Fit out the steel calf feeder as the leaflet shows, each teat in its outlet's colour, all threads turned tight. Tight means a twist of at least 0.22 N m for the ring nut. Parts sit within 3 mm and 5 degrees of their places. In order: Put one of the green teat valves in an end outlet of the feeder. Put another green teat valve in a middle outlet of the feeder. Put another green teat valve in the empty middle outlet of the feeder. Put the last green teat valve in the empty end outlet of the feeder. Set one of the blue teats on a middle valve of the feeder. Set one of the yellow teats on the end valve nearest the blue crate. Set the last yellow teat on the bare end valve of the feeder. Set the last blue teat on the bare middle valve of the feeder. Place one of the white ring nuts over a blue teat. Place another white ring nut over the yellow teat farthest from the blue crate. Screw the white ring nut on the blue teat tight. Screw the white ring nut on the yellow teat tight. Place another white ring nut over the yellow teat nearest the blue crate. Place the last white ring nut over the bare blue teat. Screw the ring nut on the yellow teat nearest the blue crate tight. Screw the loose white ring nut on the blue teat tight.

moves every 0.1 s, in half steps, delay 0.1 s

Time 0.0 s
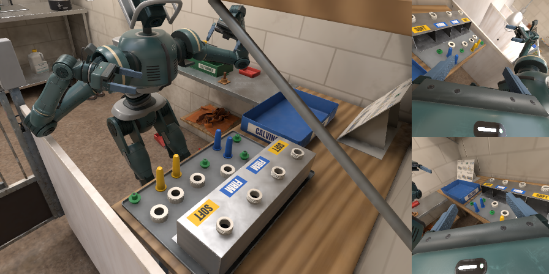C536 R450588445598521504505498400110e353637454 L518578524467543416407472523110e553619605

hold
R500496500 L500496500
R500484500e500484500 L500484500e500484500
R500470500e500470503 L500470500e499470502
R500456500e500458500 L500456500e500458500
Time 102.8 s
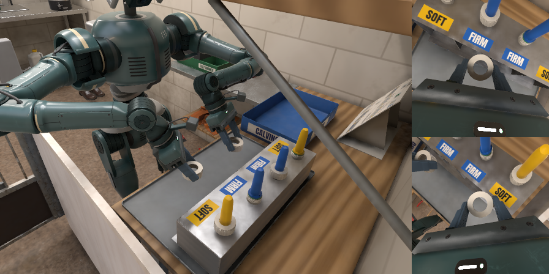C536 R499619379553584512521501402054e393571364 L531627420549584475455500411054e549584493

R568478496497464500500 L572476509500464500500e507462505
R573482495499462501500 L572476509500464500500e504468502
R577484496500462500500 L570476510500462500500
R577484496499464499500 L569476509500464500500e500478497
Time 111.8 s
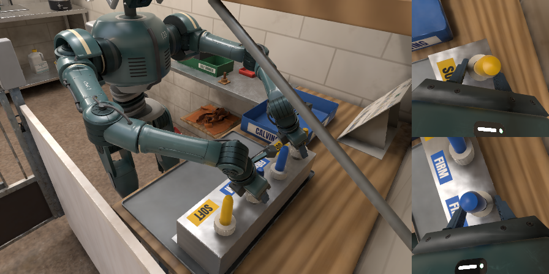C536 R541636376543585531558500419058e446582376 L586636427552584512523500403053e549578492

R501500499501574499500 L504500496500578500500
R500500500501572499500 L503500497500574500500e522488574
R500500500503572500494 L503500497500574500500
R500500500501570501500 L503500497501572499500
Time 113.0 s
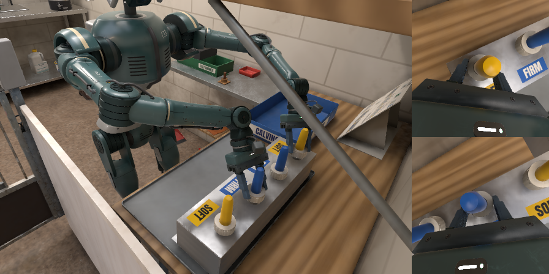C536 R541635375526584452413499450054e454572381 L585636425506584447401499488053e558577525

R497500497501582499500 L500500500500580500500
R496500498501574499500 L500500500500574500500
R496500498500556500500 L501500501499558499500
R499500499500526500510 L501500501499528499510
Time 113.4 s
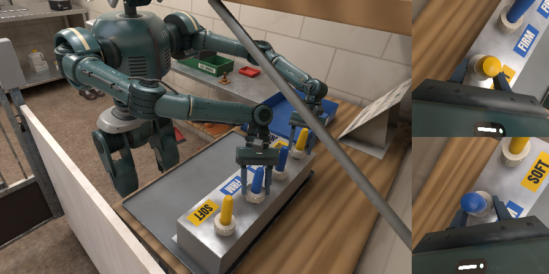C536 R540635375498584446400499503054e466576395 L584636425478584451409500541053e557582516

R499500499499492499509 L503500500500492500500
R501500499499458499500 L506500500500458500500
R503500500500432500500 L504500499499434499500e510478560
R501498501500422500500 L504498499499422499500
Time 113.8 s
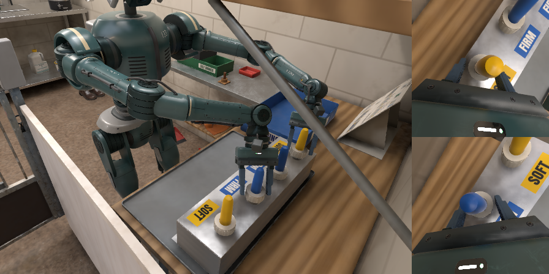C536 R540636375505584446401499490063e466575394 L585637425484584449404500529063e557582516

R501498501500422500500e440478438 L503498500497422500500
R503500503500426500500 L503498500499426501500
R503500503501430499500 L504500502500428500500e501484499
R503502503503430500500 L504500499500428500500
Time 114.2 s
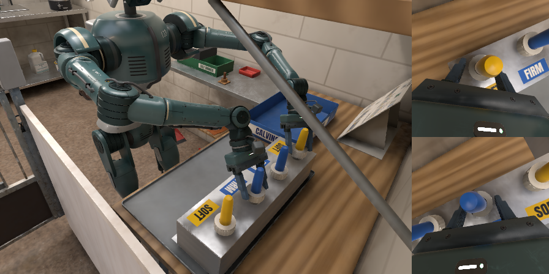C536 R541635375534584457422499438063e453572381 L585636425514584448404500474063e558575525

R501500501500426500500 L504500499499424501500
R503500503500420500500 L504498502499418501500
R501500504500418500500e462498478 L503500503499416499500
R501500501500422500500 L503500503499420499500
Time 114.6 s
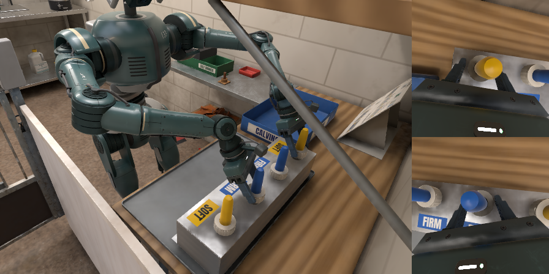C536 R541635376551584482467500406063e442572373 L586636426540584464433500426063e558573520

R501498501499426499500 L503500503500424500500
R501502501499428499500 L500500503499428501500
R500500500499428499500 L500500503499428501500
R500500503499424501500 L500502503500424500500
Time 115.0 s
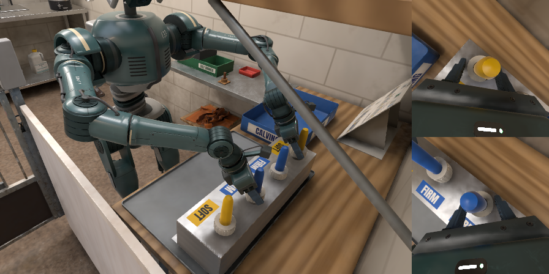C536 R541636376553584511521500402063e438576371 L586636426553584490482500402063e555574507

R500500503499416501500 L498502504500418500500
R498502504499422499500 L497500503500424500500
R498502504499438499500 L497500503500440500500
R499500501499468499487 L497500503500470500487
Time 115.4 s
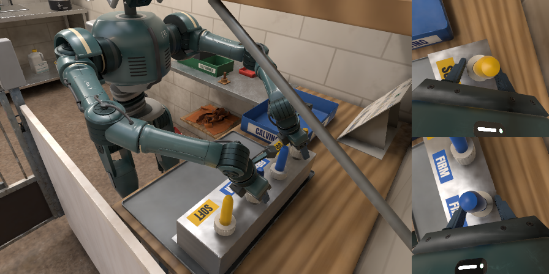C536 R541636377539584538570500429063e446582377 L586637427550584521538500407063e549577490

R500500500500506500500 L501500501499508499500
R500500497499540501500 L503500500499540499500
R500500497499564501500 L504500496500564500493
R500500497500578500500 L504500496500578500500
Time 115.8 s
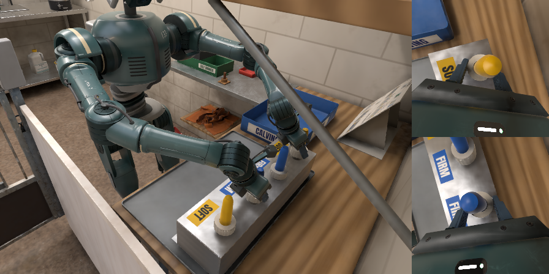C536 R541636377543584533562500421054e447582377 L586637427552584515527500404054e549577490

R499500499500578500494 L504500496500580500500
R499500499500576500500 L504500496501578499500
R497500500501572501500e496470496 L503500497501574499500e519488566
R497500500501570501500e504494502 L503500497500572500500
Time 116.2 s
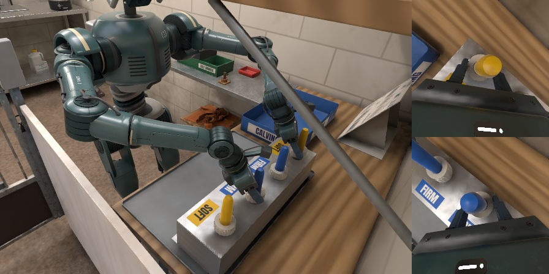C536 R542636376554584504509499400054e438576371 L586637426551584484470500405054e555575506

R497500500503574500500e511508506 L503500497501576499500
R497500500503582500500 L503500497501582499500
R497500500501584501500 L503500497501584499500
R497500500503578500500 L501500499501578499500e502494530
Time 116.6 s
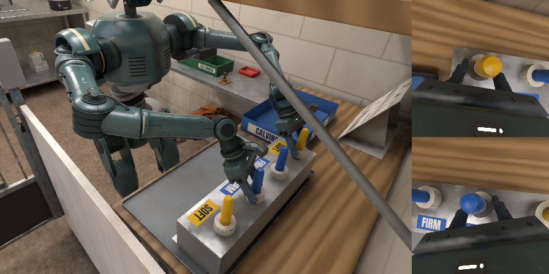C536 R541636375548584474454499411054e442575373 L585637425534584458423499436054e558574520

R496500501503574500500 L501500499500574497500
R496500501503572500500 L501500499499572499500
R496500501501572499500 L501500499500572500500
R496500501501576499500 L500500500501574499500
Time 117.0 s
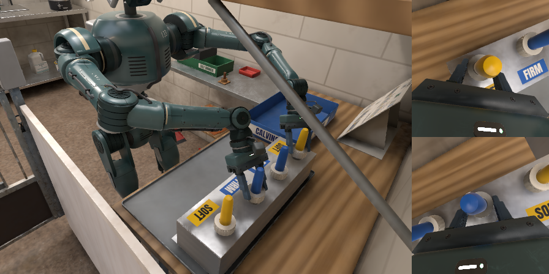C536 R541636375528584453414499448054e453575380 L585637425507584447401499486054e558575525

R496500501501580499500 L500500500500578500500
R496500501501576499500 L500500500500576500500
R496500501501560499500 L500498500499560499500
R499500501500542500500 L501498501497540500500
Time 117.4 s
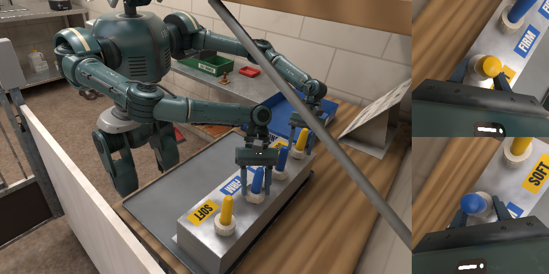C536 R540636375499584446400499500054e465578394 L584637425478584451408500540054e557581517

R499500501 L501498501499520501500
hold
hold
R500500500500484500510 L503498500500482500510
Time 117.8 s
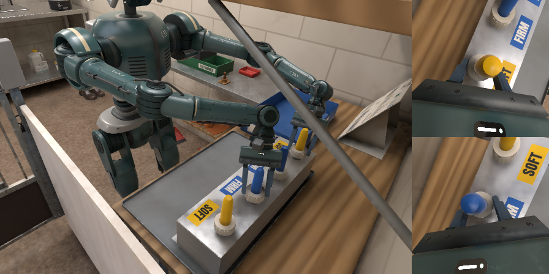C536 R540636375492584446401499514054e470578400 L584637425472584454414500552054e556581511

R501500501500466500509 L504500499500464500509
R501500501500442500500 L504500499500442500500
R503500500501426499500 L504500499500426500500
R501498499501422499500 L503498500499422499500
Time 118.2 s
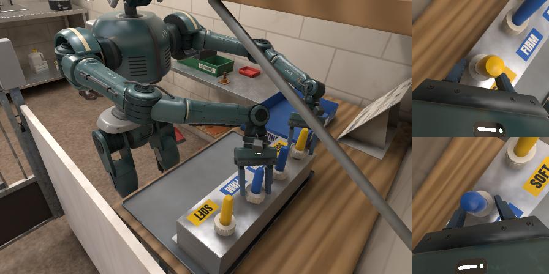C536 R540636375509584447402499482063e464577392 L585637425488584448402500521063e557580518

R501498501500426500500 L503498500497426500500
R503500503500428500500 L503500500499426501500
R503500503500430500500 L503502500499428501500e500488497
R501500501500428500500 L503500500500426500500
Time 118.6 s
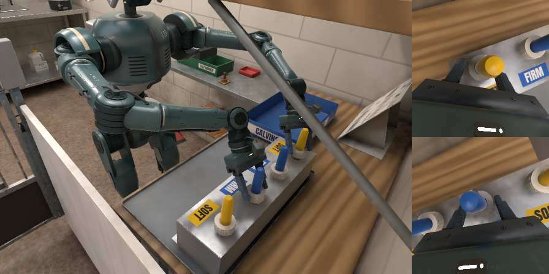C536 R541636375536584460426499433063e451576379 L585637425518584449405500467063e558574525

R501500501500424500500 L504500502500422500500
R503500503501418499500e456498475 L504498502500414500500
R503500503501418499500 L503500503499416501500
R501500501499422499500 L503500503497422500500
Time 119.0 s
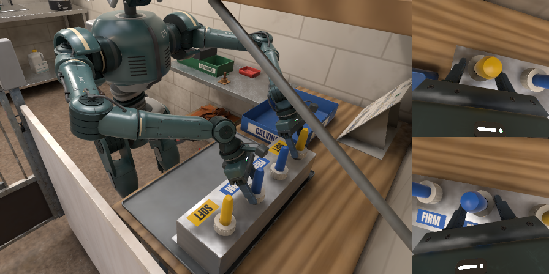C536 R541635376552584486475500403063e440576373 L586637425543584467439500421063e557573518

R500502503499424499500 L501502504499424499500
R501500501499426499500 L500500503500424500500
R499500501497424500500 L500500503500424500500
R500500503499420501500 L500500503500422500500
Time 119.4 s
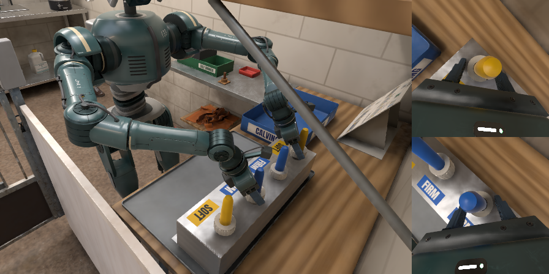C536 R541636376552584516529500404063e438580372 L586637426554584495491500400063e555575504

R500500503499418501500 L498500504500420500500
R500502506499432499500 L497500503500434500500
R500500503499454499487 L497500503499456499487
R497500500500492500500 L499500501499492499500
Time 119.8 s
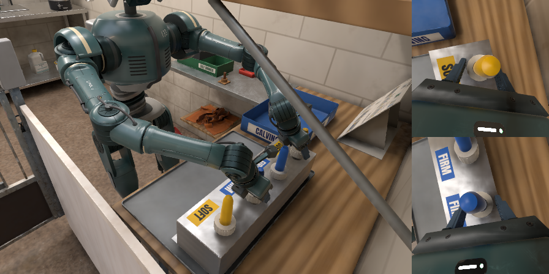C536 R541636377537584540573500432063e449583379 L586637427549584523542500409063e547577488

R499500499500526500500 L501500499500528500500
R499502496499556501500 L504500499500556500500
R499500496499576501500 L504500496500576500500
R499500496500580500494 L504500496501580501495
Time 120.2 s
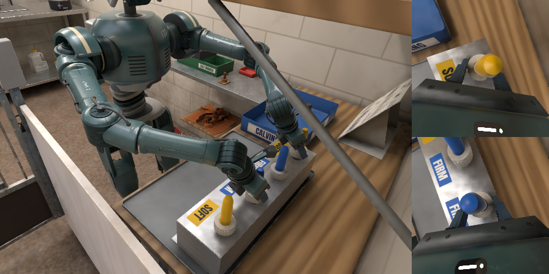C536 R541636377545584529555500416054e445583376 L586637427553584510519500402053e550577492

R497500497501578499500 L504500496500578500500
R497500497501574499500 L504500496501576499500
R496502498500574500500 L503500497501576499500e517488570
R496502498501576501500e512494505 L503500497501578499500
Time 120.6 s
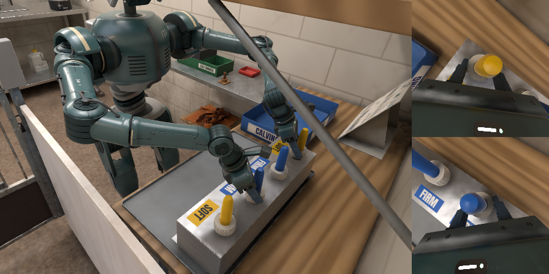C536 R542636376554584500501499400053e438577371 L586637426550584479463499407053e556575509

R496502498501580501500 L503500497501582499500
R494502500501584501500 L503502497501586499500
R494502500503580500500 L503500497501582499500e504494534
R494502500503576500500 L501500499501576499500
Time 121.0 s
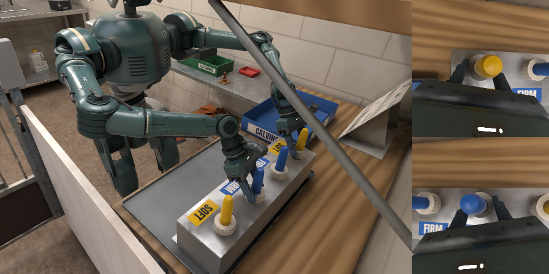C536 R541636375545584469445499417053e443576374 L585637425529584455417499445053e558574521

R496502501501574501500 L501502499501572499500
R496502501503574500500 L501502499500572497500
R496502501501572499500 L501500499500572497500
R496502501501578499500 L500502500500578500500
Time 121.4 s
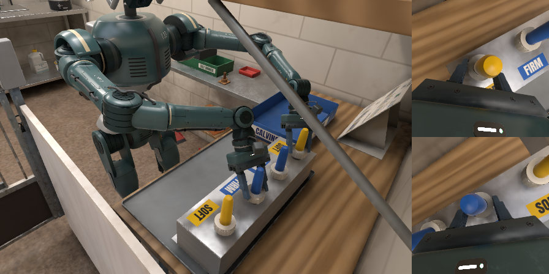C536 R541636374523584451410499457053e455577382 L585637425502584446400499495053e558576524

R496502501501580499500 L500502500499580499500
R496500501501568499500 L500500500499568499500
R497500503501544499510 L500500500499544499510
R499500501501508499500 L503500500499508499500
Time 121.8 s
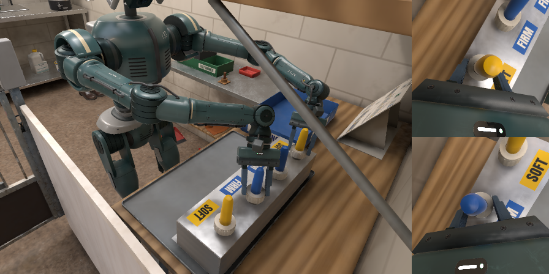C536 R540636374496584446400499506053e467579396 L584637425475584452411499545054e556581515

R501500501499476499500 L501500499500476500500
R501500499499446499500 L503500500500444500500
R503500500500426500500 L504500499499424499500
R503500500500422500500 L504500499499422499500
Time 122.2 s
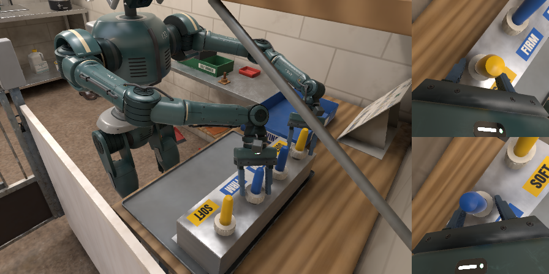C536 R540636375509584446402499482063e464579392 L585637425489584448402500521063e557581518

R503500503500426500500 L504498499500426500500
R503500503501430499500 L504500502499428501500
R501500501501430499500 L504500502499428501500
R501500501500428500500 L503500500500426500500
